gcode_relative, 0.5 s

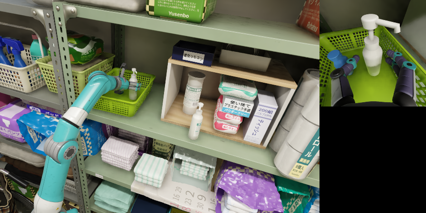R 341 -428 1470, 52 -78 -36, -83 -56 0, 57, tips 0 -36 122, 10 35 123, -10 35 123. Camera -474 -115 1890, 74 -43 -52, -45 -89 10

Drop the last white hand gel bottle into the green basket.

G91 G1 X-30.9 Y31.7 Z22.3 A-0.1 B0.5 C-2.8 S57.8
